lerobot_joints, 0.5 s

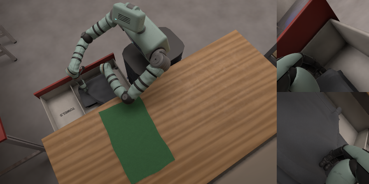R joints 67 35 -48 75 99 -89 -18, 579 -102 55, -1 -26 -97, 7 96 -26, 41, tips 14 11 104, 17 64 104, 4 66 104. L joints 76 23 -77 103 80 -70 20, 368 -99 54, 1 14 -99, 7 99 14, 43, tips 12 -11 104, 18 -68 105, 3 -65 105. Torso joints 130. Base. Camera 563 693 1424, -20 -34 -92, -82 57 -3
{"right_j1.pos": 67.5, "right_j2.pos": 34.7, "right_j3.pos": -48.0, "right_j4.pos": 74.6, "right_j5.pos": 99.3, "right_j6.pos": -88.7, "right_j7.pos": -17.8, "right_grip.pos": 51, "right_thumb_x.pos": 13.7, "right_thumb_y.pos": 11.1, "right_thumb_z.pos": 104.1, "right_index_x.pos": 17.2, "right_index_y.pos": 63.8, "right_index_z.pos": 103.9, "right_middle_x.pos": 3.7, "right_middle_y.pos": 66.3, "right_middle_z.pos": 103.8, "left_j1.pos": 75.9, "left_j2.pos": 22.9, "left_j3.pos": -76.9, "left_j4.pos": 102.8, "left_j5.pos": 79.8, "left_j6.pos": -70.0, "left_j7.pos": 20.2, "left_grip.pos": 53, "left_thumb_x.pos": 12.4, "left_thumb_y.pos": -11.0, "left_thumb_z.pos": 104.1, "left_index_x.pos": 17.8, "left_index_y.pos": -67.6, "left_index_z.pos": 105.0, "left_middle_x.pos": 3.3, "left_middle_y.pos": -64.9, "left_middle_z.pos": 105.1, "t1.pos": 130.4, "forward.pos": 0.0, "left.pos": 0.0, "turn_left.pos": 0.0}

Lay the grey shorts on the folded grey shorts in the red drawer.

{"right_j1.pos": 68.1, "right_j2.pos": 34.5, "right_j3.pos": -48.4, "right_j4.pos": 74.2, "right_j5.pos": 99.6, "right_j6.pos": -89.5, "right_j7.pos": -17.1, "right_grip.pos": 42, "right_thumb_x.pos": 13.3, "right_thumb_y.pos": 24.5, "right_thumb_z.pos": 103.1, "right_index_x.pos": 17.1, "right_index_y.pos": 62.4, "right_index_z.pos": 104.5, "right_middle_x.pos": 4.1, "right_middle_y.pos": 68.6, "right_middle_z.pos": 104.6, "left_j1.pos": 76.0, "left_j2.pos": 23.2, "left_j3.pos": -76.5, "left_j4.pos": 103.2, "left_j5.pos": 80.0, "left_j6.pos": -69.8, "left_j7.pos": 20.0, "left_grip.pos": 50, "left_thumb_x.pos": 12.6, "left_thumb_y.pos": -12.5, "left_thumb_z.pos": 104.4, "left_index_x.pos": 17.8, "left_index_y.pos": -66.3, "left_index_z.pos": 104.9, "left_middle_x.pos": 3.3, "left_middle_y.pos": -65.6, "left_middle_z.pos": 104.9, "t1.pos": 130.1, "forward.pos": 0.0, "left.pos": 0.1, "turn_left.pos": 0.0}
